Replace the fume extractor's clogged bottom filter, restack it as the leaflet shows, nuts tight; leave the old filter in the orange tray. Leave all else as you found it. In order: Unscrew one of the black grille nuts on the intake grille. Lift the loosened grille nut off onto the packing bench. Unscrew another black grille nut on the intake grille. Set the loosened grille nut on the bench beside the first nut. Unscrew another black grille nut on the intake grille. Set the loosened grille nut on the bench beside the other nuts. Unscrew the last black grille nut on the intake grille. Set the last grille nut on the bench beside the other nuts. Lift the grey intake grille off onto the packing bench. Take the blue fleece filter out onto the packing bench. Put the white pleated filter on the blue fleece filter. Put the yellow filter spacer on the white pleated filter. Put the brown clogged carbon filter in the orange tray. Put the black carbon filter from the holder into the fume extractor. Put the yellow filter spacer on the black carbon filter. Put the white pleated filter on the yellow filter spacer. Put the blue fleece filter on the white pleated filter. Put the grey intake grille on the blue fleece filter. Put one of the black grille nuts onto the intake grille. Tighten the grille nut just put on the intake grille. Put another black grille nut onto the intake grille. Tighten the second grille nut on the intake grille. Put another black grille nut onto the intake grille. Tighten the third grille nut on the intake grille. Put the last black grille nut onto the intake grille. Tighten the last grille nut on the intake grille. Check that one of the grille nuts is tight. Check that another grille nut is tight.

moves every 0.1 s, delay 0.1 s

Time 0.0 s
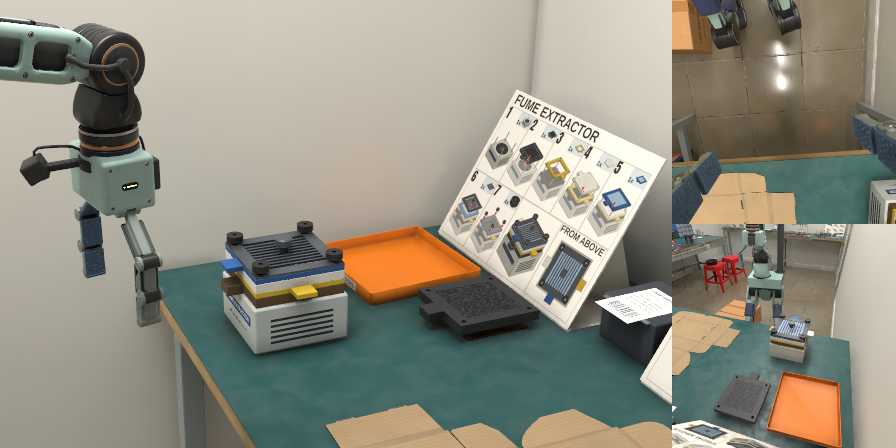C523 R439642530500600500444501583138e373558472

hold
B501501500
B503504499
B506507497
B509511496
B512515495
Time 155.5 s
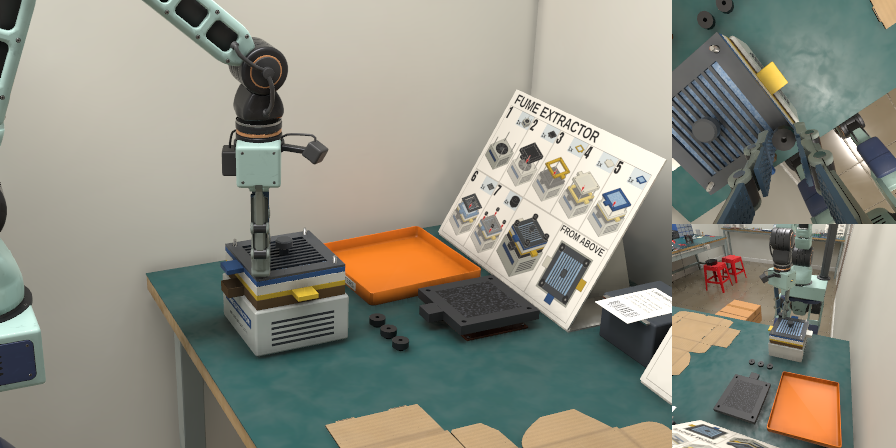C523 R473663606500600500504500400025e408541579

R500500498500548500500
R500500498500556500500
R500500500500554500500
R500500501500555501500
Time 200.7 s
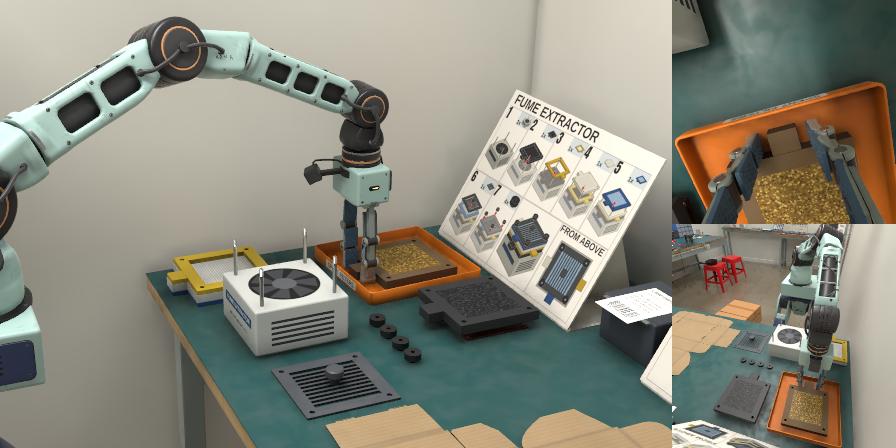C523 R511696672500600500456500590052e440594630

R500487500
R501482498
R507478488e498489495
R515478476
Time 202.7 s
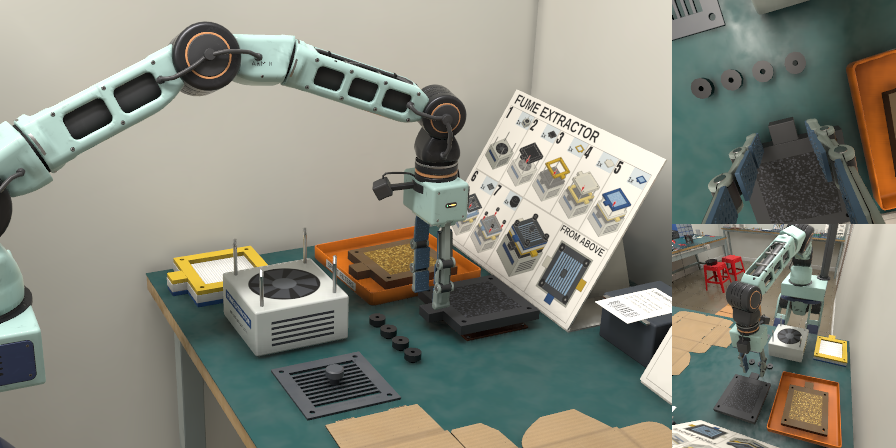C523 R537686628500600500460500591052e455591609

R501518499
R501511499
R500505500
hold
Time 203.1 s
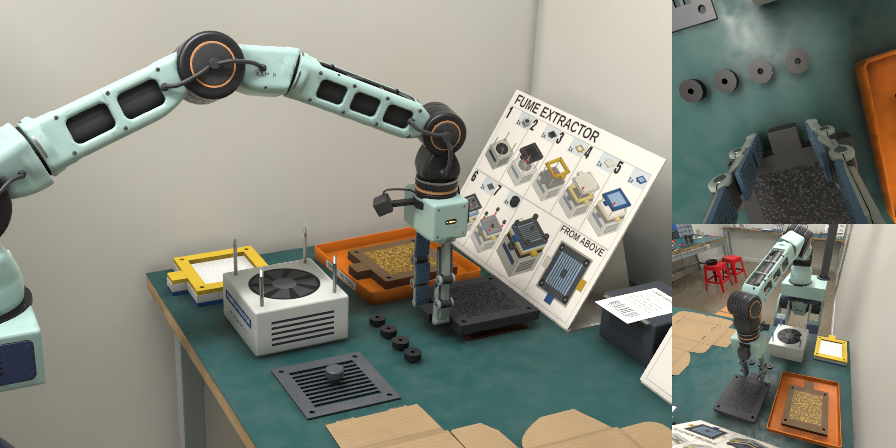C523 R537692628500600500460500592052e456594609

hold
R500500500500500500468
hold
hold
hold
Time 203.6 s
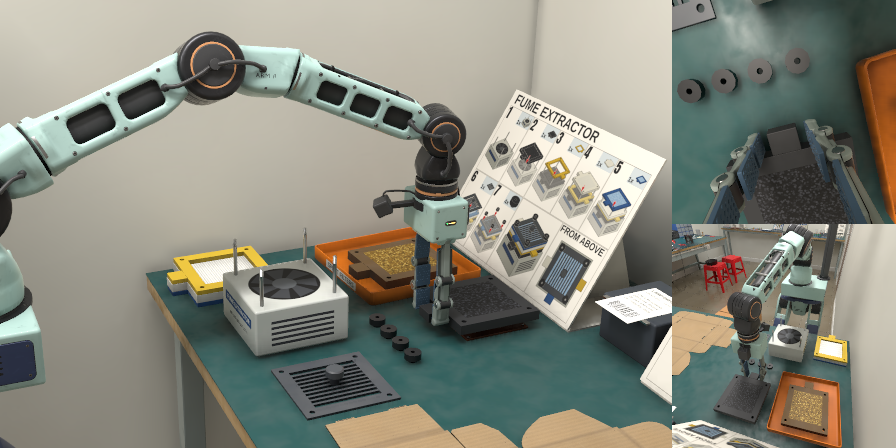C523 R537693628500600500460500592045e456595609

hold
hold
hold
hold
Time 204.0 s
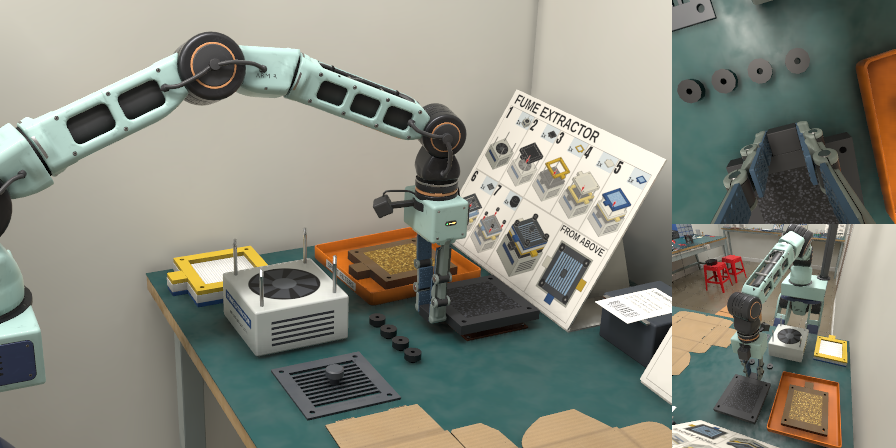C523 R537693628500600500460500592031e456595609

R500496500
R500489500
R500474500
R499460500e491482500
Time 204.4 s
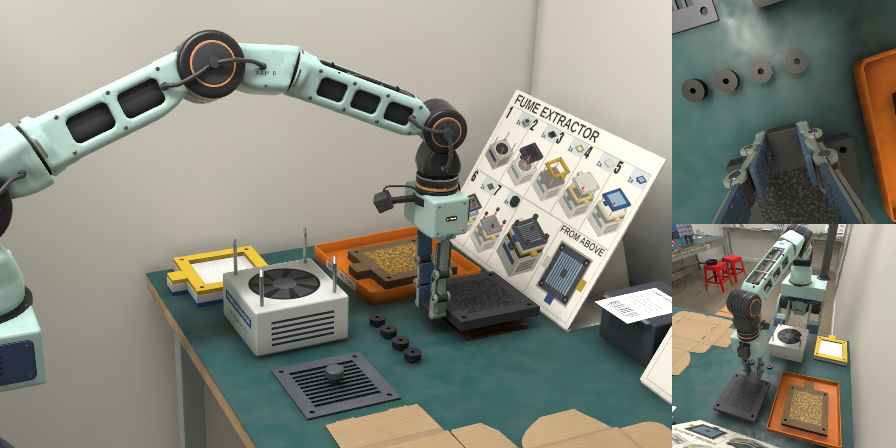C523 R537689628499600500460500592031e456594609

R494450499e487475500
R486448498
R473454496
R462464494
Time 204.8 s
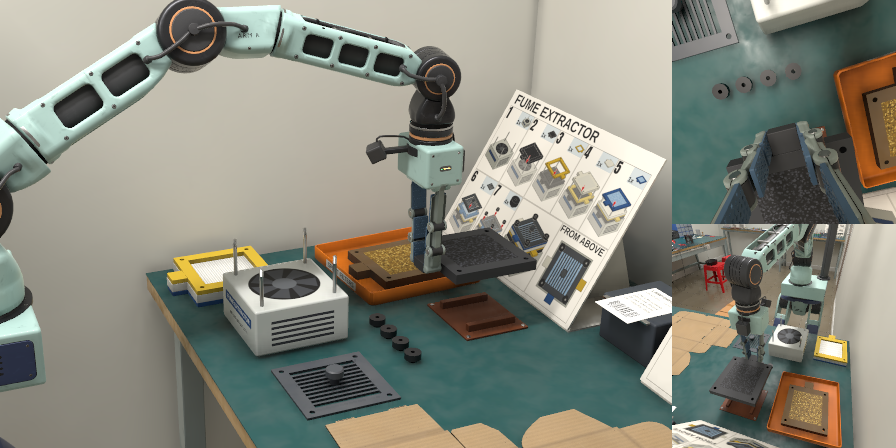C523 R533669627500600500460500592031e450583609

R453476493
R447484492
R445488491
R446489491
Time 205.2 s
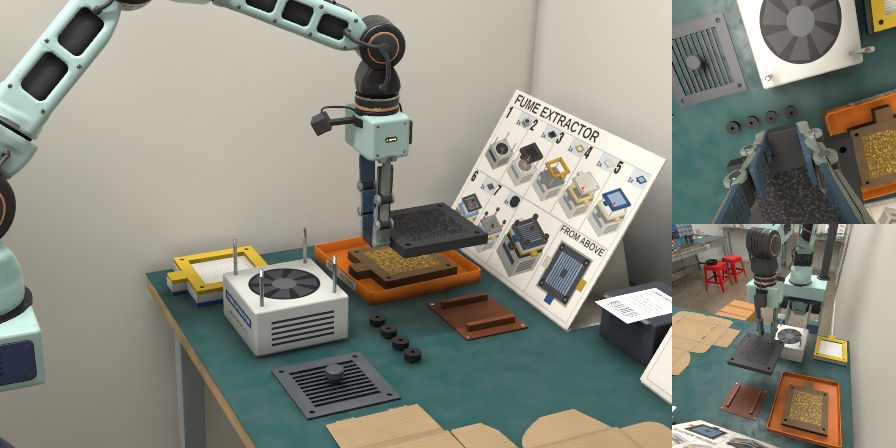C523 R512659624501600500460500592031e432562607

R446490491
R446489492500499501500
R446489492
R446491492
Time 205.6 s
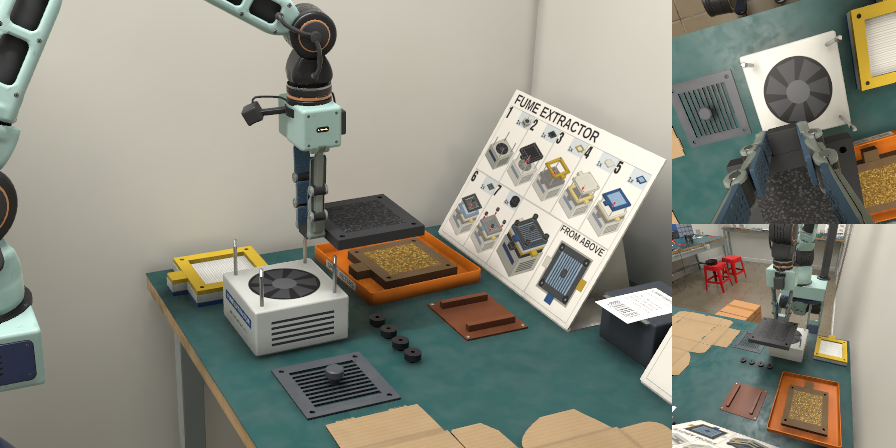C523 R488654621501600500459500591031e413548599

R446495492
R449501492
R462512494
R478521497
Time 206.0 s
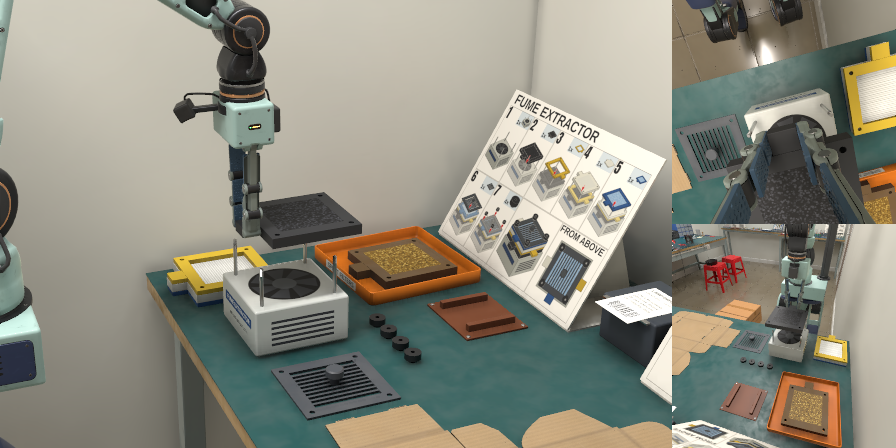C523 R465653617501600500459500591031e397539585

R491518500
R497510500
R500503500
hold
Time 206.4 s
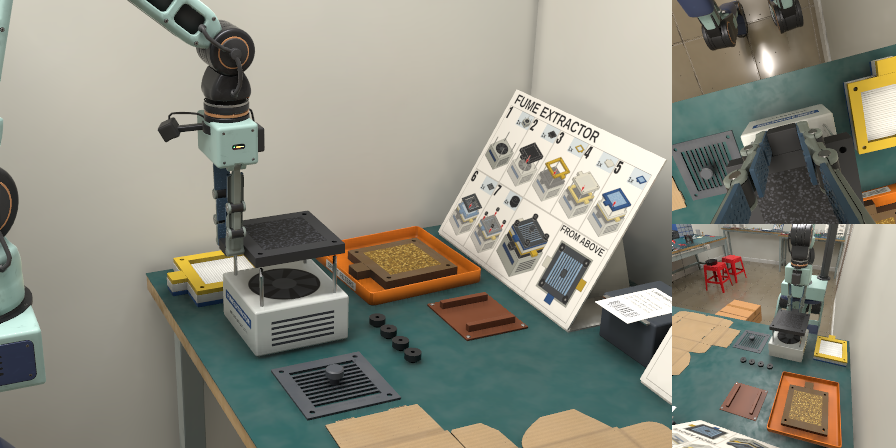C523 R461660617500600500459500591031e397539585

hold
hold
R500501499
R500503499
R500505500
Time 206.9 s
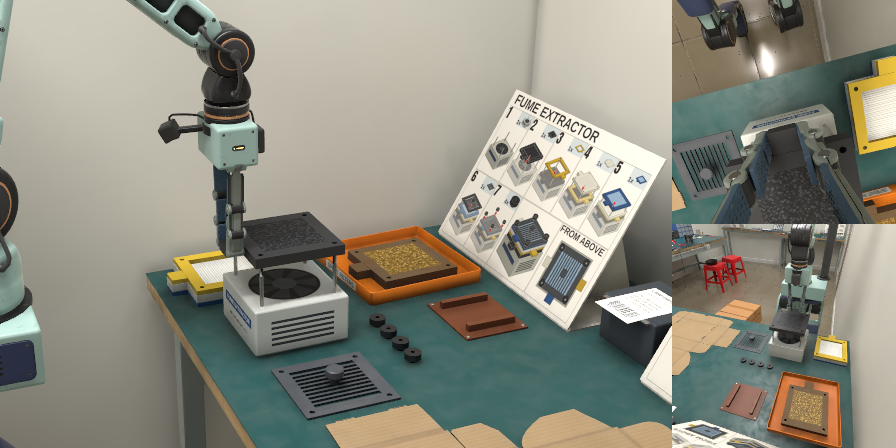C523 R461660617500600500459500591031e397539585

R500505500
R500505500
R500505500
R500505500
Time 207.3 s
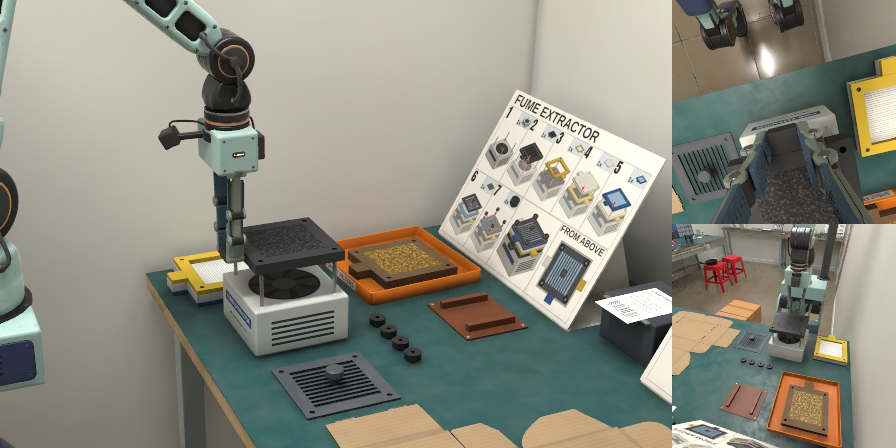C523 R461663617500600500459500591031e398540586

R500505500
R500505500
R500505500
R500505500e500501506
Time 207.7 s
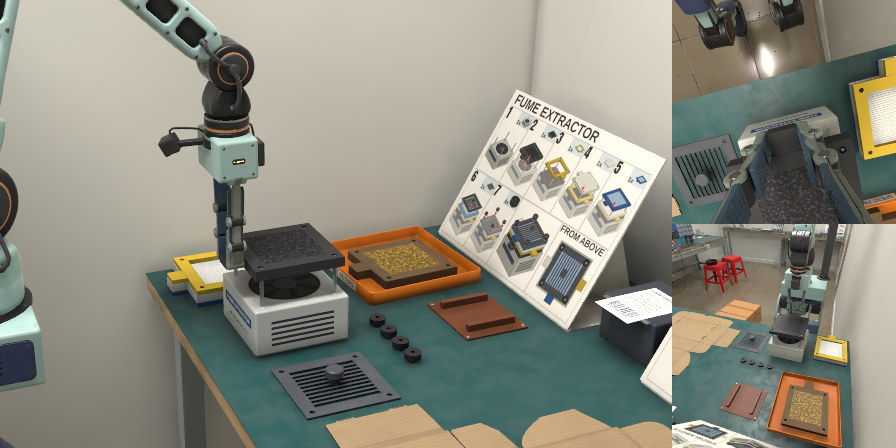C523 R461665617500600500459500591031e399540588

R500505500
R500505500
R501505500
R500505500
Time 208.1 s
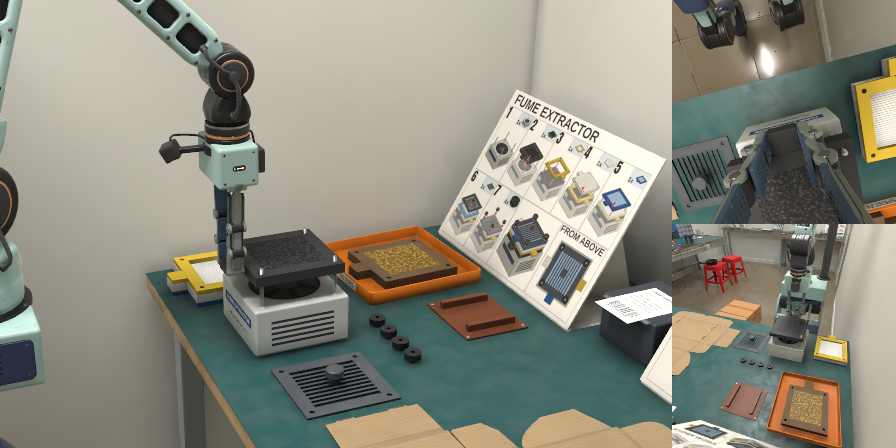C523 R461668617500600500459500591031e400541590

R500505500
R500505500
R500505500
R500505500
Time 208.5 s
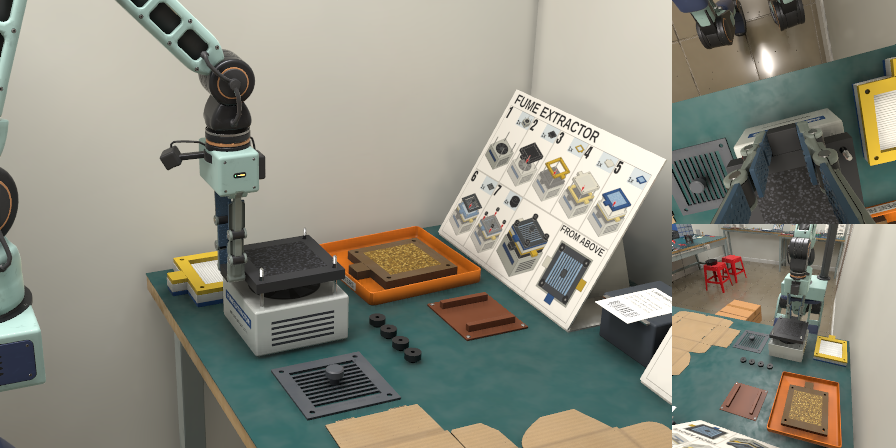C523 R461670617500600500459500591031e401541592

R500505500
R500505500
R500505500
R500505500
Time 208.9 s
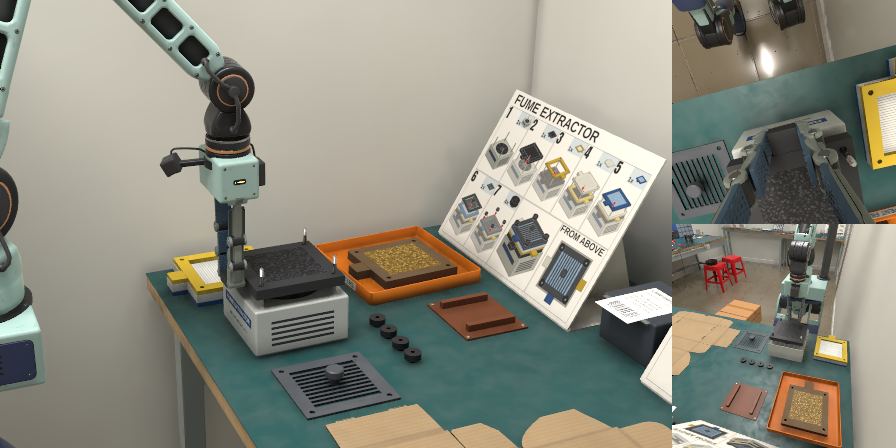C523 R461673617500600500459500591031e402542593

R500505500
R500505500
R500505500
R500505500
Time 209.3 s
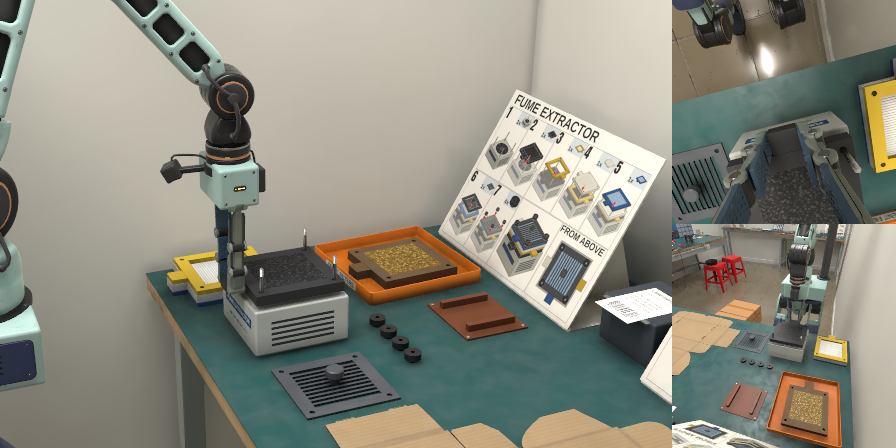C523 R461675617500600500459500591031e403543594

R500504500
R500502500
hold
hold
R500501500500500500521
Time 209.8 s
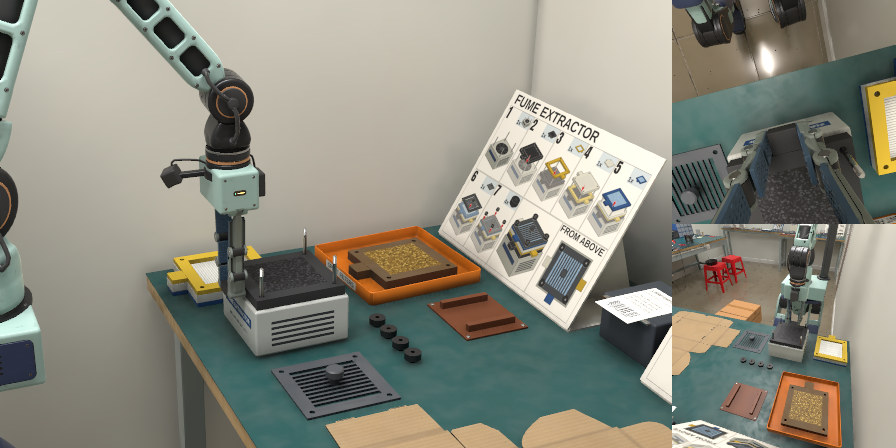C523 R461677617500600500459500591031e404543595

hold
R500500500
hold
hold
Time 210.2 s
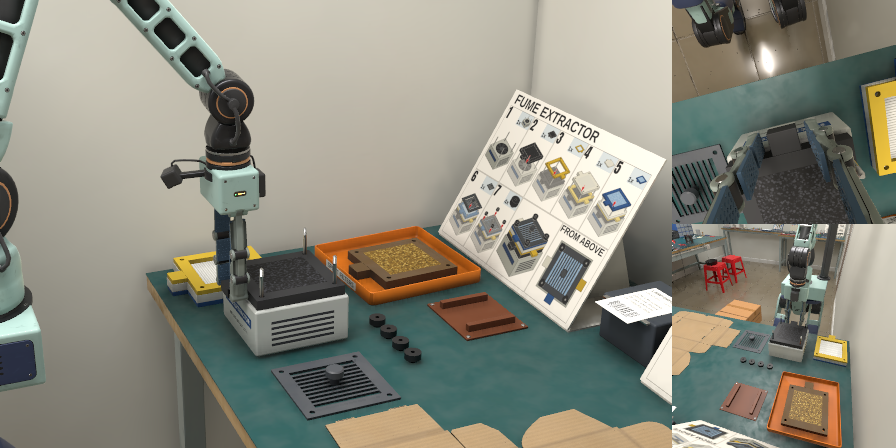C523 R461677617500600500459500591052e404543596

hold
R500499500
R500496500
R500491500
R500487500
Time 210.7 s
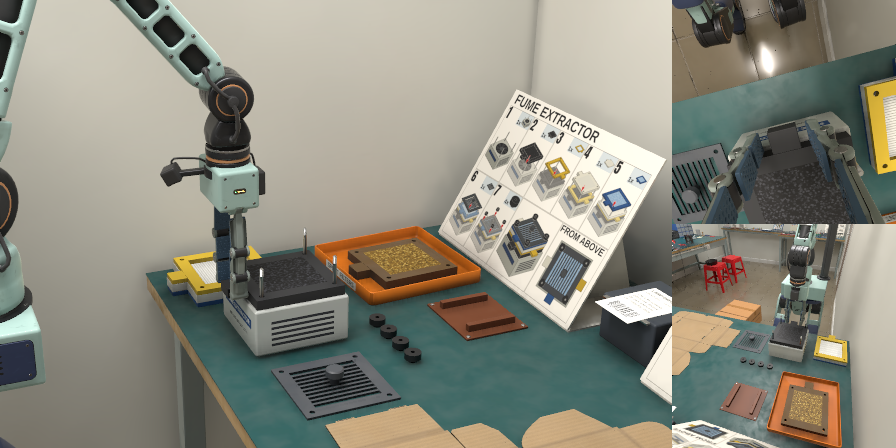C523 R461676617500600500459500591052e404543595

R498484503
R493480511
R485484522
R476497535
